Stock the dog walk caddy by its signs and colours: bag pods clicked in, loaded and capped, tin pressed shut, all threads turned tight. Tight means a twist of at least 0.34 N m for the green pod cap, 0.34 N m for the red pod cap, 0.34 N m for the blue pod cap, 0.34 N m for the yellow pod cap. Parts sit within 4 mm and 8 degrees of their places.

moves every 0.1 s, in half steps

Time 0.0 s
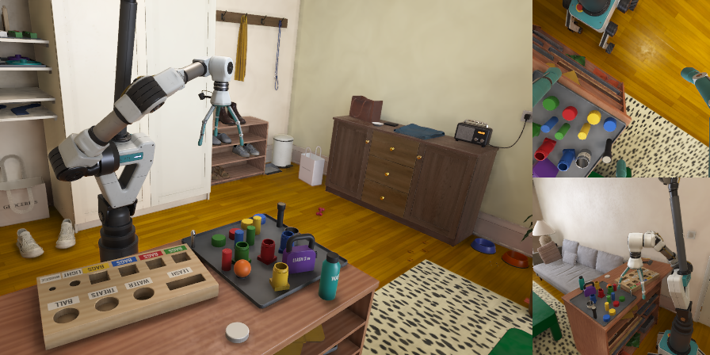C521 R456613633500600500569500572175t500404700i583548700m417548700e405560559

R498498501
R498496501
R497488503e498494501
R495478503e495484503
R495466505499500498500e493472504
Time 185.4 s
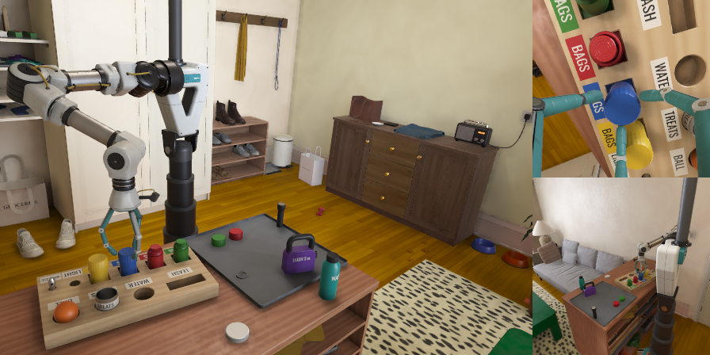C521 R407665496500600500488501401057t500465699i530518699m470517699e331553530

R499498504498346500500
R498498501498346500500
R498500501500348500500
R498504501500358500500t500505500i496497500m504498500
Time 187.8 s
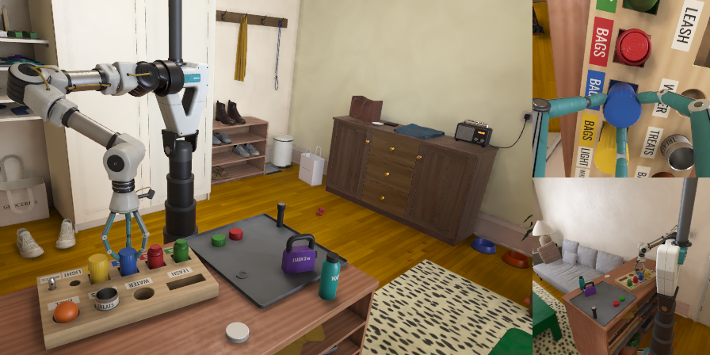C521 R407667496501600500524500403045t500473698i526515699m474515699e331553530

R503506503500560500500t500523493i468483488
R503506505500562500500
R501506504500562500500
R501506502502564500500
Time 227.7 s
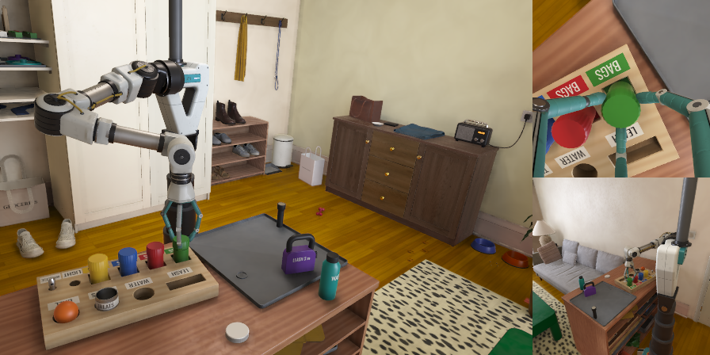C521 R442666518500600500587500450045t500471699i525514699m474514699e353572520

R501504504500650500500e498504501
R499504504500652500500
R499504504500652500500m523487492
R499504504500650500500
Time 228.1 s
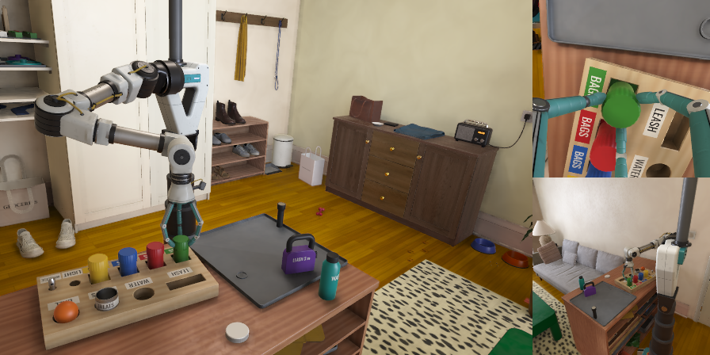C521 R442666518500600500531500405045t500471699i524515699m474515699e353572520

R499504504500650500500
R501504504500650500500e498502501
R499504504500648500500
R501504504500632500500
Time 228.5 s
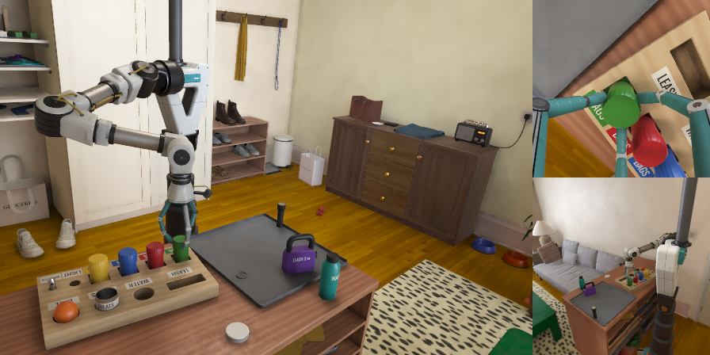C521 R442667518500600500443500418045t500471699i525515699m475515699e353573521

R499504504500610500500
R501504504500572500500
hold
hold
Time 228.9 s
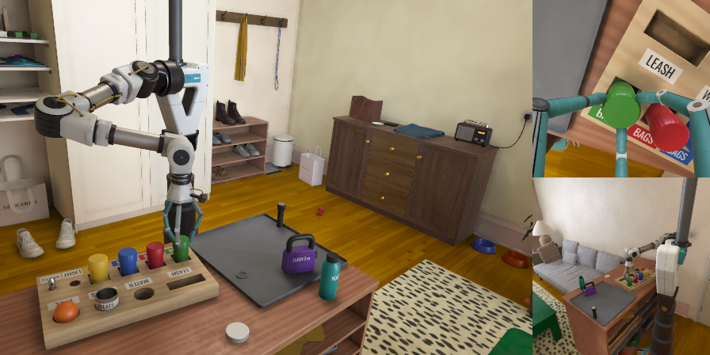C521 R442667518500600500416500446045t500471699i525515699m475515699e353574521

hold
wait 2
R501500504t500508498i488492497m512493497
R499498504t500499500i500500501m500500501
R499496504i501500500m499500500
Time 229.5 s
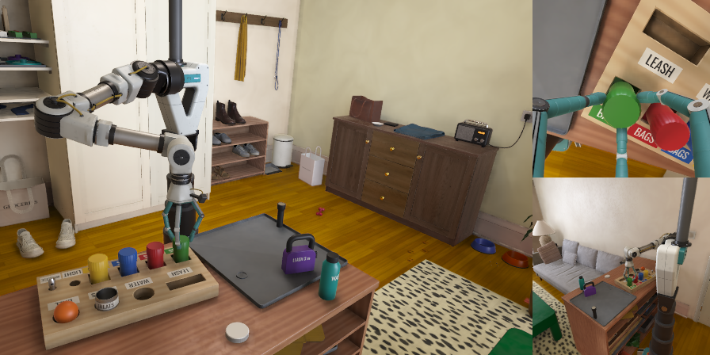C521 R442667518500600500415500447048t500470699i526516700m474516699e353574521

R499496504500496500500t500499500i501500500m499500500
R501492504500472500500t500498500i501501499m499501499
R501490504500440500500t500497500i501501500m498501500
R501488504500402500500i502501500m498501500
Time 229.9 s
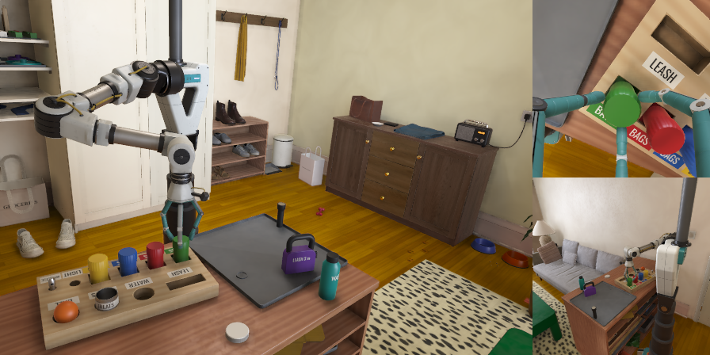C521 R442666518500600500422500437052t500468699i528517699m472517699e353573521

R499490504500374500500e500488498
R499494504500356500500e499486498
R499496504500348500500t500499500i501500500m499500500
R499496504500346500500
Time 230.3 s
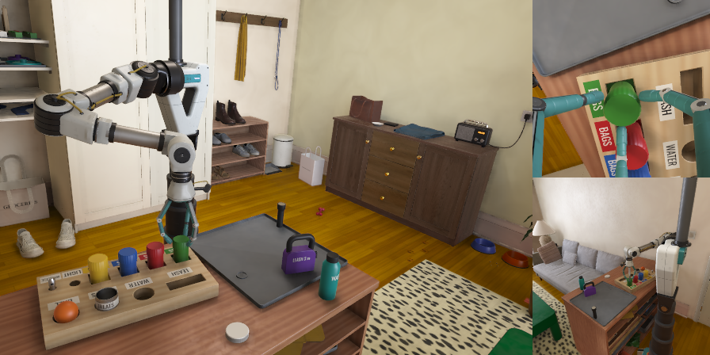C521 R442665518500600500496500400055t500466699i529517699m471517699e353572520

R499496504500344500500t500498501i501500500
R497498503500344500500m499500501
R498498501500344500500
R498498501500344500500
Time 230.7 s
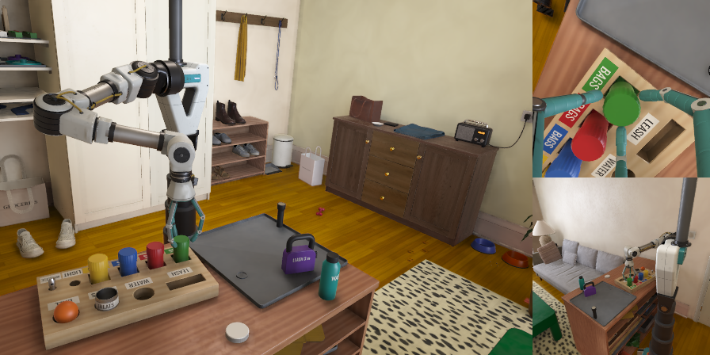C521 R442665518500600500574500433057t500464700i530517699m469518700e353571520

R500498502500344500500
R500498502500344500500e500490498
R500498502500344500500
R500496500500344500500
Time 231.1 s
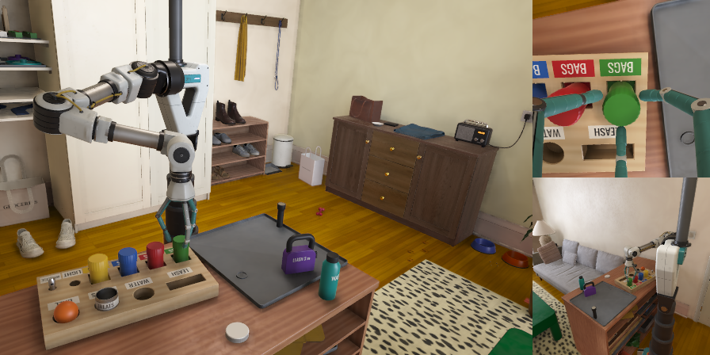C521 R442665518500600500599500513057t500464700i530517699m469517700e353570520

R501496502500344500500
R501498502500344500500
R501498502500344500500
R501498502500344500500
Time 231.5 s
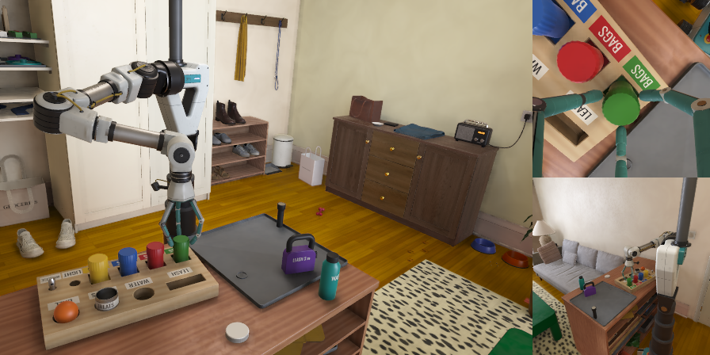C521 R442665518500600500554500584057t500464700i530517699m469517700e353570520

R501498502500344500500
R501498502500344500500e500490498
R501496502500344500500
R501496502500344500500
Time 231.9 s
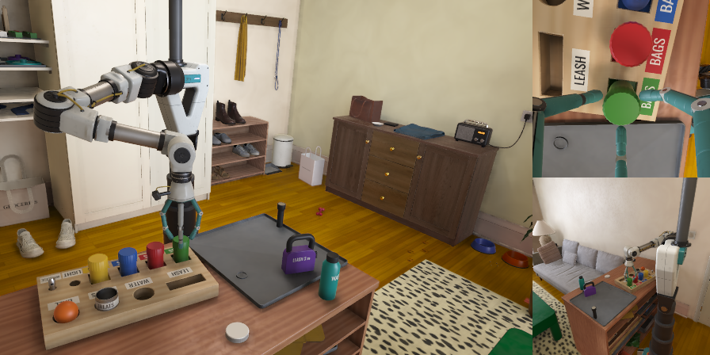C521 R442665518500600500471500596057t500464700i530517699m469517700e354569520

R501498504500344500500
R499500504500344500500
R499502504500348498500t500503500i498499500m503498500
R499504504500364498500t500505500i496498500m505497500
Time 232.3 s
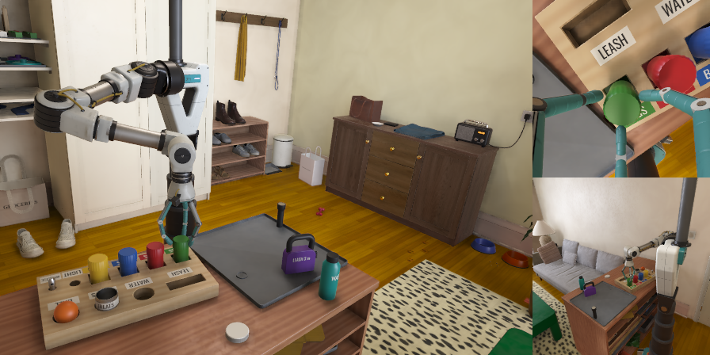C521 R442665518500600500409500541054t500466700i529517699m471516700e354569520

R499504504500388500500t500505500i496498500m505497500
R499502504500426500500t500505500i501500500m505497500
R501500502500460500500t500505500i501499500m501500500
R501500502t500503499i495497499m505498498
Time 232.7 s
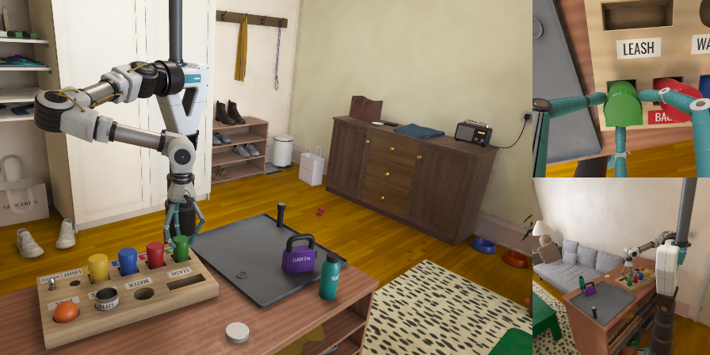C521 R442666518500600500400500501049t500471700i529517700m473515700e354569520

R500502502500500500500t500509498i486492497m515493496
R500504502500528500500t500515495i478487493m524488492
R500504502500560500500t500517495i477487493m526486492e500496500
R500504502500598500500
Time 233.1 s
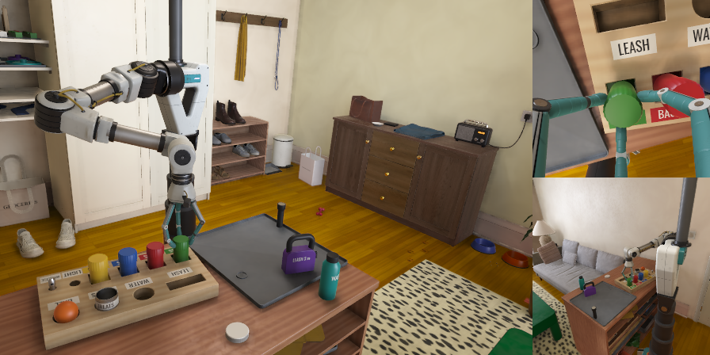C521 R442667518500600501401500512045t500473698i527515699m475515699e354569520

R498504501500628500500m524486492
R498504501500646500500i476488493
R497504503500656502500
R497504503500658502500
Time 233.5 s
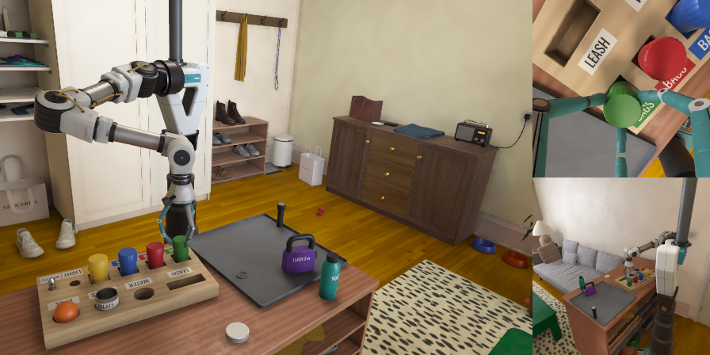C521 R442667518500600500435500576045t500473699i527515699m475514699e354570520

R497504503500658502500
R497504505500658500500e498500501
R497504505500660500500i476490493
R497504505500660500500
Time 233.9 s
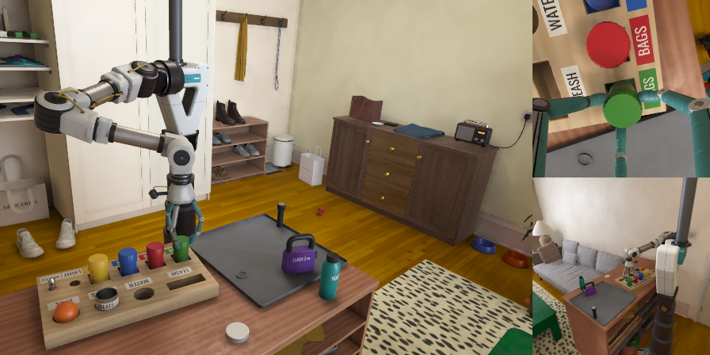C521 R442667517500600500527500596045t500472699i527515699m475514699e354570520

R497504505500660500500
R498504508500658500500
R498504508500658500500i476490493m523487493
R500502508500658500500
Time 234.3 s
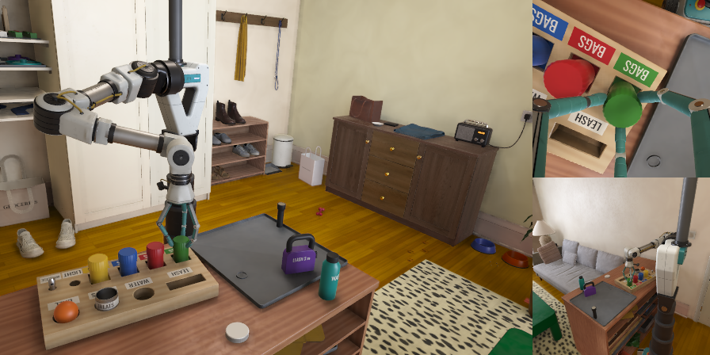C521 R442667518500600500591500541045t500472699i526515699m474513699e353571520

R500504508502658500500
R503502507502658500500e500502500
R503504507502658500500
R503502507500658500500
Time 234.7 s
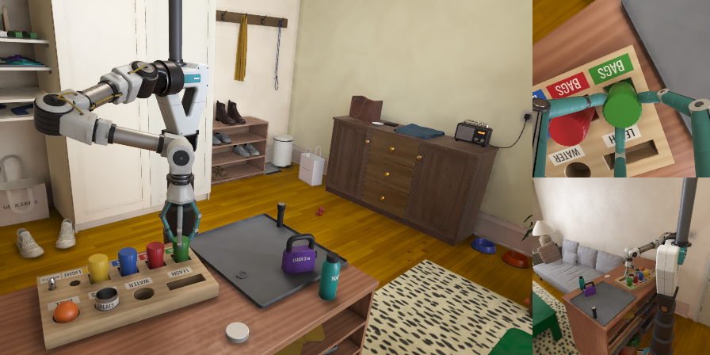C521 R441667518500600500590500457045t500472699i526515699m474513699e353572520

R503502507500660500500
R503502507500660500500
R503502505500660500500
R503502505500658500500e498502501
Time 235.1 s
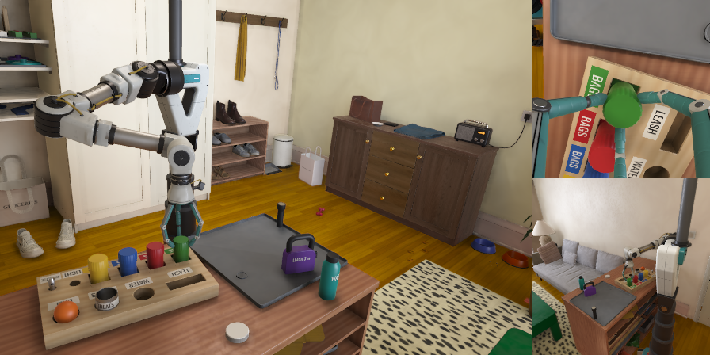C521 R442667518500600500525500403045t500473698i526516699m473513699e353573521

R503502503500658500500
R503502503500658500500
R503502503500656500500
R501502502500640500500
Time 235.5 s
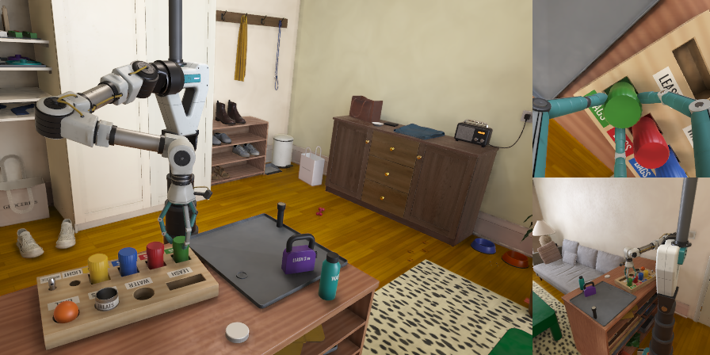C521 R442667518500600500443500418045t500473698i526516699m474513699e353574521

R501502502500616500500
R501502502500576500500i478488494m525488493
R501502502500542500500
hold
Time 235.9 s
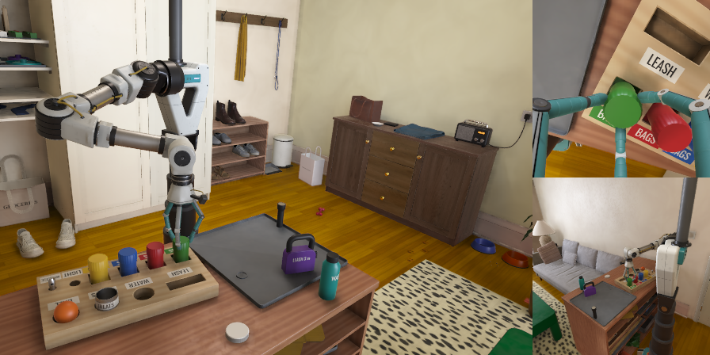C521 R442667518500600501414500448045t500473698i526516699m474514699e353575521

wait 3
R500500502t500508498i488494497m513494497
R500498502t500501500i500500501m500500501
R500496502t500499500i501500500m499500500
R499494504498496500500t500499500i501501500m499501500
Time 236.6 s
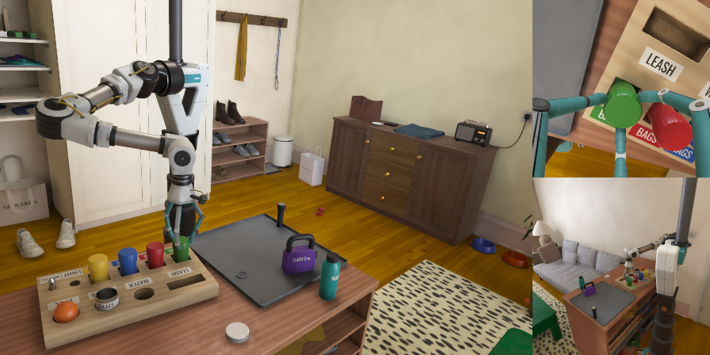C521 R442667518499600501414500450049t500472699i528517699m472515700e353575521

R499492504498472500500t500498500i501501500m499501500
R499490504500440500500t500498500i502501500m498501500e494486499
R499490504500402500500t500497500i502501500m498501500
R499490504500374500500t500497500m498502500
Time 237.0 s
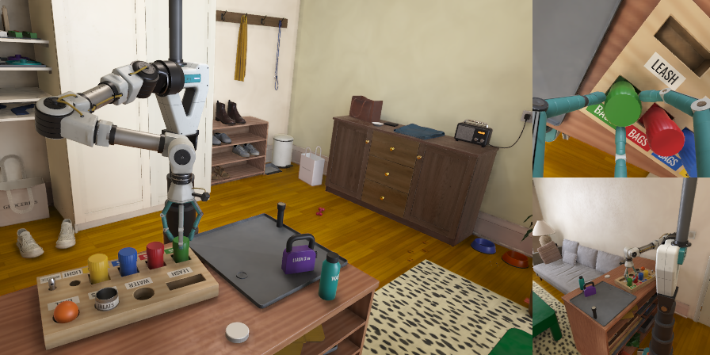C521 R442666518500600500430500429054t500469699i530518699m470516700e353574521

R499492504500358500500t500497501i501500500
R499494504500350500500
R500496502500348500500t500498500
R500498502500346500500t500499500
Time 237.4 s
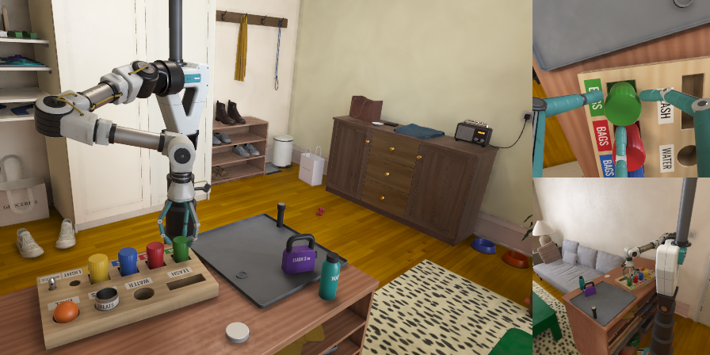C521 R442666518500600500493500400057t500466700i530518699m469517700e353573521

R498498501502346500500e496490499
R498498501502344500500
R498500501500344500500
R500502502500348500500t500503500i498499500m503498500
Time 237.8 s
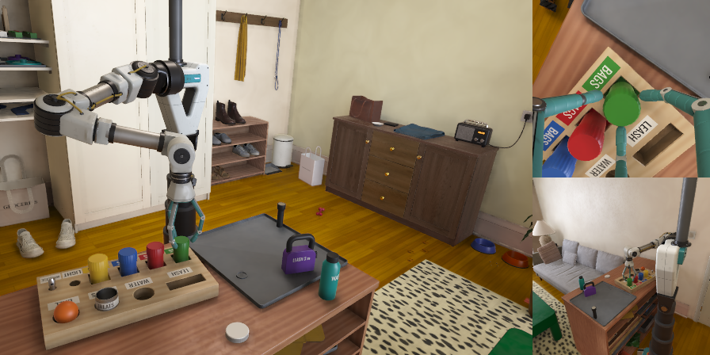C521 R442666518500600500578500438058t500465699i530518699m469517700e353572520

R500504502500364500500t500505500i496497500m505497500
R500504502500388500500t500505500m505497500
R500502502500426500500t500505500i496498500m501500500
Rt500501500i496498500
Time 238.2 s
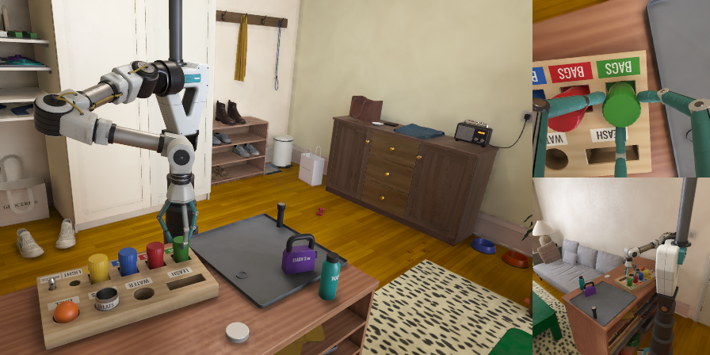C521 R442667518500600500600500499049t500470700i527516699m472515700e353572520

R499500504t500504499i495497499m508497498
R499500504500500500500t500513496i484490495m520489494
R499504504500528500500t500523493i473483490m531483489
R499504504500560500500t500525492i470481488m533481487e500498500
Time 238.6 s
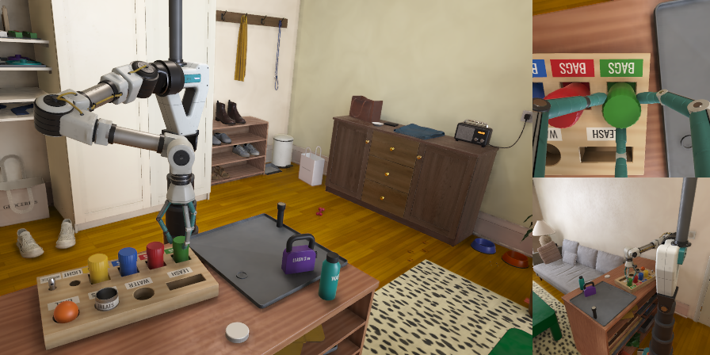C521 R442667518500600500600500504046t500472699i525515699m473515699e353572520

R501504504500596500500m532480488
R501504504500622500500t500523493
R501504506500624500500
R501504506500610500500
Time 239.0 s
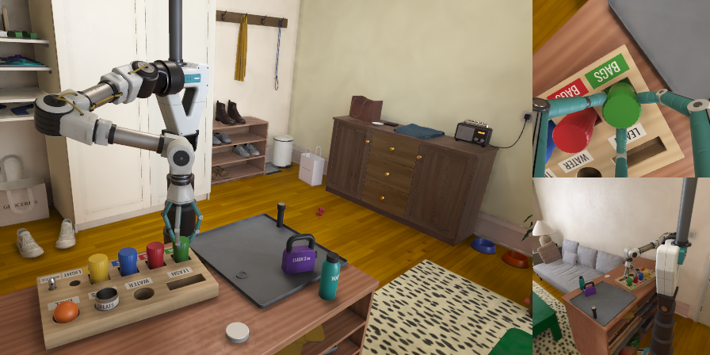C521 R442667518500600500585500447045t500472698i525515699m474515699e353572521

R501504504500574500500
R499502504500542500500
hold
hold
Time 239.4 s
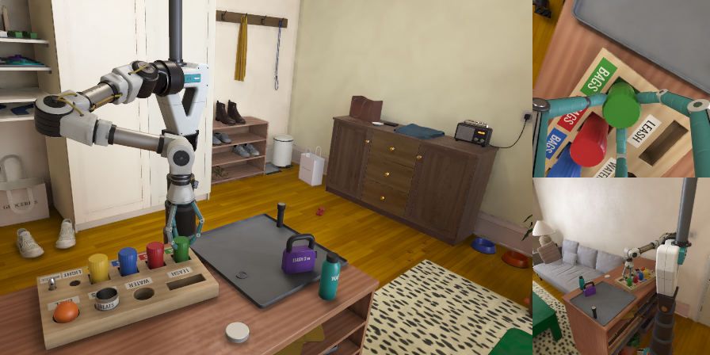C521 R442667518500600500564500423045t500472698i525515699m474515699e353573521

hold
hold
R501504504500520500500
R501506506500538500500
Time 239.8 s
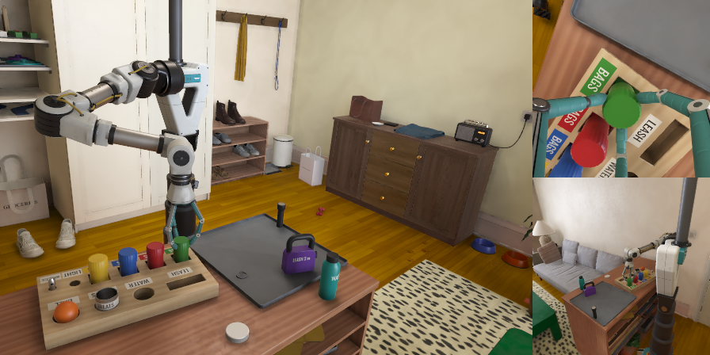C521 R442667518500600500563500422045t500472698i525515699m474515699e353573521

R501506506500554500500i470483489m531479488
R501506506502560500500
R501506504502562500500e504498499
R501506504502562500500
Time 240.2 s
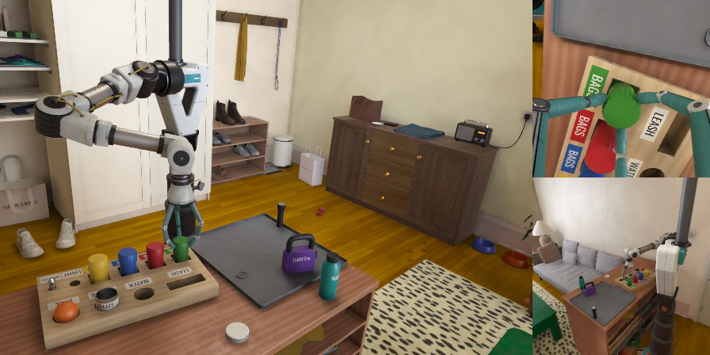C521 R442667518500600500535500406045t500473698i524515699m474515699e353573521

R501506504500564500500
R501506504500564500500
R501506504500564500500i468485489m529477489
R503506505500562500500m527475489
